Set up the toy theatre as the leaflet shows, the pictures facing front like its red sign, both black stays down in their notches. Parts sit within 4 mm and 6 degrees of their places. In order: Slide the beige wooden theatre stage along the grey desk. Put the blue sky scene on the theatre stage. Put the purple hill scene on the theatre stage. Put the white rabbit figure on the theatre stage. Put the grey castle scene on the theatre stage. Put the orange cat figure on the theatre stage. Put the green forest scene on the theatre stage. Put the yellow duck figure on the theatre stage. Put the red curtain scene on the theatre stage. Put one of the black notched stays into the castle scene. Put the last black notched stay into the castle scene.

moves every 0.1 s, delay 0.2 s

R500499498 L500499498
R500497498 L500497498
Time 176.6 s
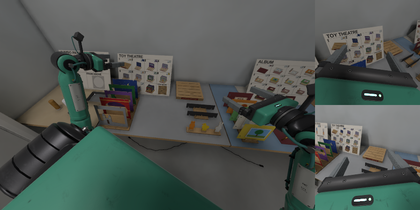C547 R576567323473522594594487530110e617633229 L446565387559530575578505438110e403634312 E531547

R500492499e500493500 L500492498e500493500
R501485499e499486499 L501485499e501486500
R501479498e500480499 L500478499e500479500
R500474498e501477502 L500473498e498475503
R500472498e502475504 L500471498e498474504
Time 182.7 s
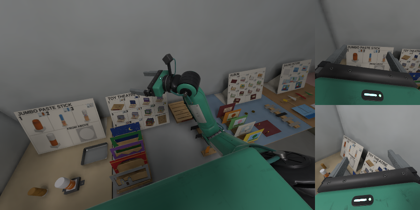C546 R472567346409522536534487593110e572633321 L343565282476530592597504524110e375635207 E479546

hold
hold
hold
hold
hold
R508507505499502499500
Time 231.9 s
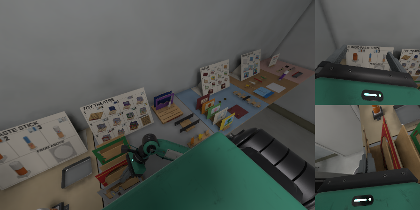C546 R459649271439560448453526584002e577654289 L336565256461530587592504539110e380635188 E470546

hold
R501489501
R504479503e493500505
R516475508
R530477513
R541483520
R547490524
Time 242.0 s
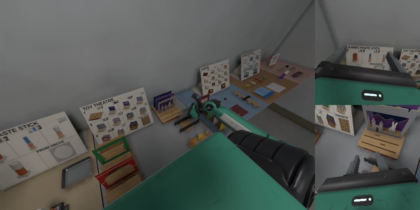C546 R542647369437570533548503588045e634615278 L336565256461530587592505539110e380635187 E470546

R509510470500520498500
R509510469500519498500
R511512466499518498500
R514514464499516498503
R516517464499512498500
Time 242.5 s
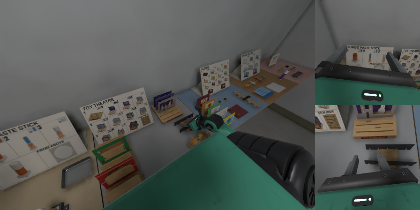C546 R547652353457573554578500562051e627625252 L336565256461530587592505539110e380635188 E470546

R517518465500506499500
R516516470500502499500e484489452
R514513477e480495460
R509508486e483499474
hold
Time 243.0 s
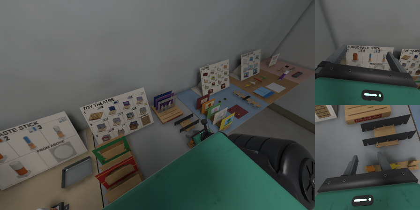C546 R555661336467574559587499550054e617624224 L336565256461530587592505539110e380635188 E470546

R501501499
hold
hold
hold
hold
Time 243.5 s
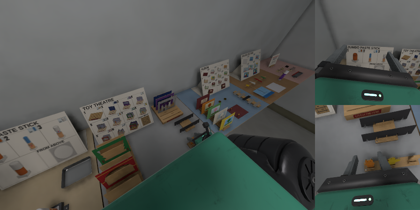C546 R556662334467574559586499550054e612624217 L336565256461530587592504539110e380635188 E470546

R501500500
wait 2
R501501500
R503508498500500501500
R504516496e488503490
R504519495500501501500e479507486
R502518495e483506489
R502515496e493501493
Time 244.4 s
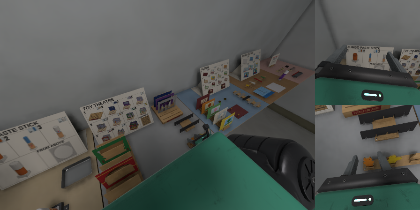C546 R557667333466574559587500550054e611624215 L336565256461530587592505539110e380635188 E470546

R503512497e497500496
R502506498
hold
hold
R501500500500500500495
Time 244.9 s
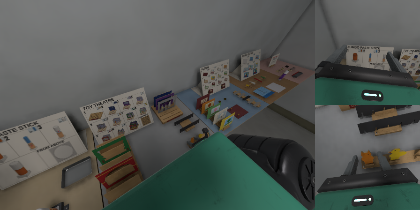C546 R558673332467574559587500549054e606626212 L336565256461530587592504539110e380635188 E470546

hold
R501500500500500500495
hold
R501499499500500500495
hold
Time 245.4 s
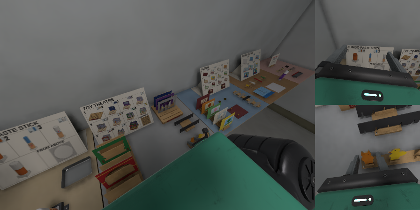C546 R558673332467574559587500549045e606626212 L336565256461530587592504539110e380635188 E470546

R501500500500500500495
hold
R501500500500500500495
hold
R501499499500500501495
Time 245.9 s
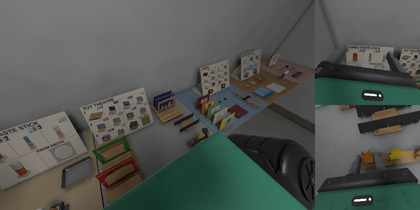C546 R558673332467574559587500549031e606626212 L336565256461530587592504539110e380635188 E470546

hold
R501500500
hold
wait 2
R500488501
R498476504
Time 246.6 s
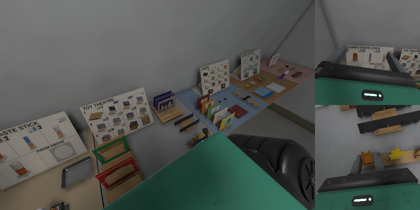C546 R558673332466574559587500549031e606625212 L336565256461530587592504539110e380635188 E470546

R496464509
R493459514
R486464526501500500500
R478475538502500501500
R473488547504500503500e489535556
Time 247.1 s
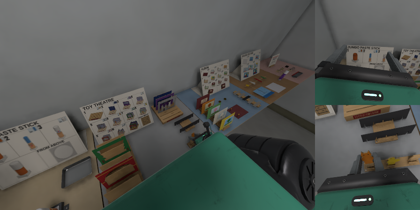C545 R557662334466574559587500549031e608627217 L336565256461530587592504539110e380635188 E470546

R471497550506500504500e484532553
R471501550506500503500e479529549
R471501549506500503500
R471501549506500504500
R471502548506500504500
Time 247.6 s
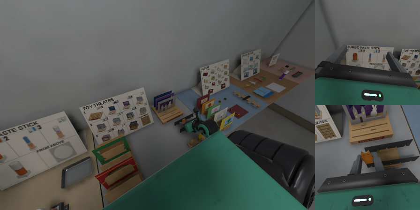C546 R543653358464568564587500549031e601644243 L336565256461530587592504539110e380635188 E470546

R471502548506500503500
R471502548506500503500
R472504548506500504500
R474508544506500503500
R479516533
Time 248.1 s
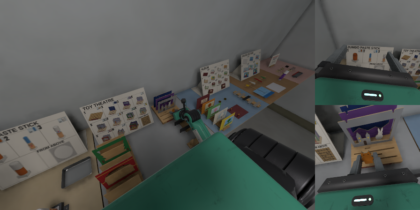C546 R527655384460559570587500549031e587653266 L336565256461530587592504539110e380635188 E470546

R486523522
R492524511
R497519505
R500511501
R501504499500500501500
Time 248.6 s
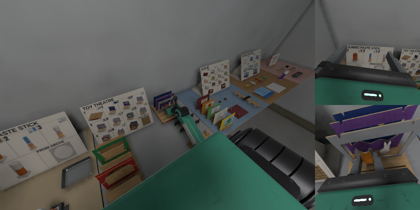C546 R518663400459554573587500549031e578656277 L336565256461530587592504539110e380635187 E470546

hold
hold
R501502499499500500500
R501505499
R501504499499500500500
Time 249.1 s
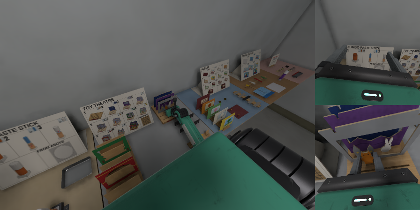C546 R517666400458554573587500549031e577656277 L336565256461530587592504539110e380635187 E470546

hold
hold
hold
R501500500
R501502500
R501504500
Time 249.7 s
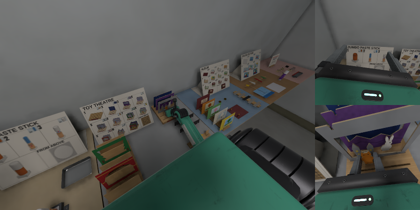C546 R517668400458555573587501549031e577656277 L336565256461530587592504539110e380635187 E470546

R501505499
R501505499
R501504499
R501505499
R500504500
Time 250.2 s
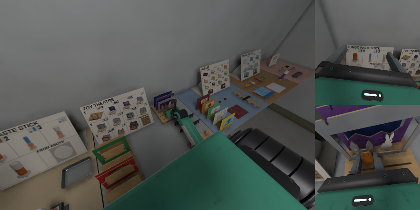C546 R518670400458555573587501549031e577656276 L336565256461530587592504539110e380635187 E470546

R500504500
R500504500
R501505499500500500500
R501505499
R501503499
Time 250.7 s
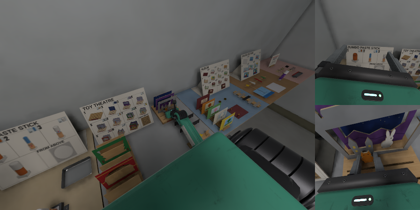C546 R517672400459555573587501549031e577656276 L336565256461530587592504539110e380635187 E470546

hold
hold
R501500500500500500500
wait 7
R501499500500500500521
hold
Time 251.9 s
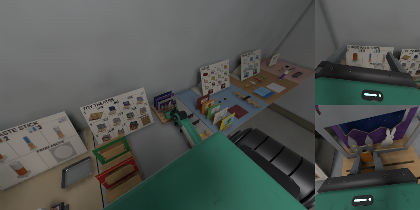C546 R517673400459554573587500549031e577656276 L336565256461530587592504539110e380635188 E470546

hold
R501499499
hold
R504496494
R508490487499500500500
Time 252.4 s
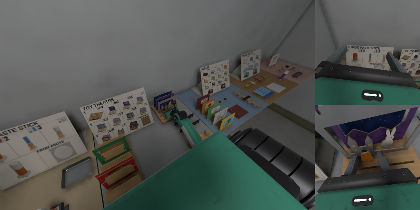C546 R518673400459554573587500549052e577656275 L336565256461530587592504539110e380635187 E470546

R513481478
R517472471500500500497
R514468464500496501497
R506466460499491501500
R494472463498486500500
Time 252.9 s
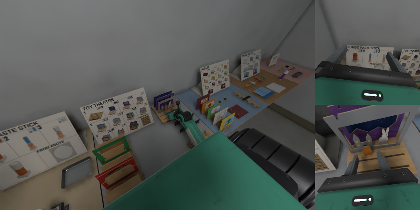C546 R523664390459555573587501549049e582655269 L336565256461530587592504539110e380635187 E470546

R482480470497483500500
R474488476497481500500
R470490479496480500496
R470491479496480500500
R471491479496480501500
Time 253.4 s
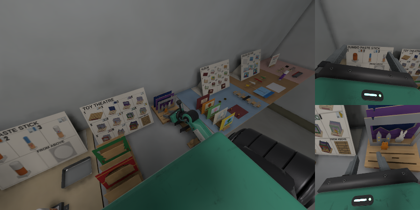C546 R515653374441558556571503571045e597649268 L336565256461530587592504539110e380635188 E470546

R472491478496480501500
R472490479496480501496
R472491479496480500500
R472491479496480500500
R473490478497480500500
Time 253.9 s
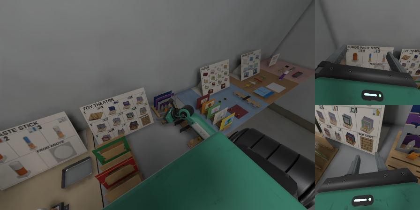C546 R502649364427561532545508589041e603644282 L336565256461530587592504539110e380635188 E470546

R473490478497480501496
R474490478496480500500
R474490478496480500500
R474490478496480500500
R474490478496480501496e473501526
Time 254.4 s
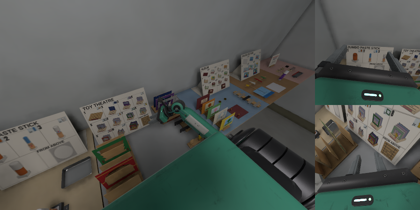C546 R487645353422562501512514598037e599641298 L336565256461530587592505539110e380635187 E470546

R475489478496480500500e470501525
R475490478496480500500
R473490477497481500500
R471491475497481500500
R465494472497483500500
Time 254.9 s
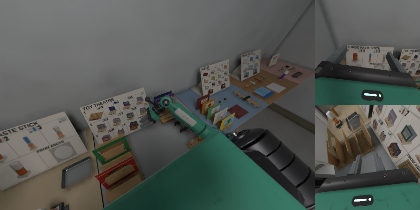C546 R472641340429561466474522594033e586641311 L336565256461530587592505539110e380635187 E470546

R459498470497487500497e454506510
R456501469498492500500e455509502
R458503472e461508497
R467504478
R476503484
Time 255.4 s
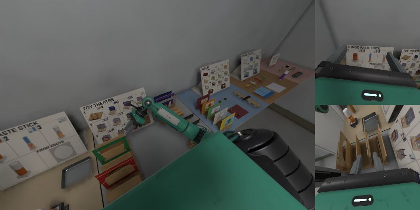C546 R452639326439559448453526584030e565643318 L336565255461530587592504539110e381635187 E470546

R487502491
R495500496
hold
hold
hold
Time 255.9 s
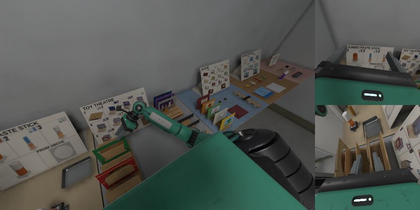C546 R443641320439559448453526584030e556644317 L336565255461530587592504539110e381635187 E470546

hold
R502499500
hold
R502499500
R502499500
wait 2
R498503496
R491509492500500500497
R487513488
R486514487501500501491
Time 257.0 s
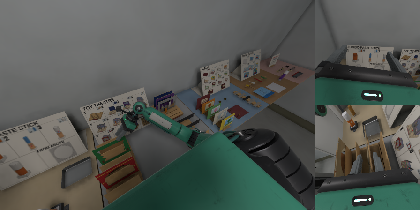C546 R442642319439559448453526585030e556645317 L336565255461530587592504539110e381635187 E470546

R489512489
R491509491500500500500
R495505494
hold
R501500499
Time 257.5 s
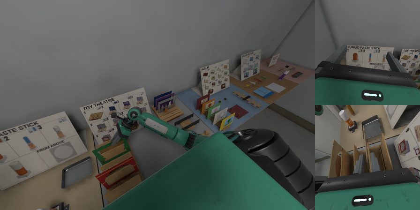C546 R436648314439559448453525585017e552647314 L336565256461530587592504539110e381635187 E470546

R502499500500500500482
hold
hold
hold
hold
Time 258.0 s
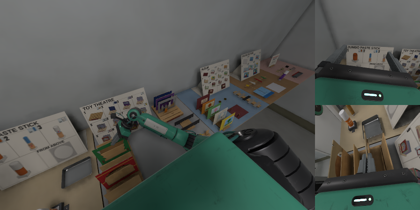C546 R435649314439560448453525584002e552647313 L336565256461530587592504539110e381635187 E470546

hold
R501489501e495500501
R504479503
R516474508
R530476514
R541483520
R547489525e535493506
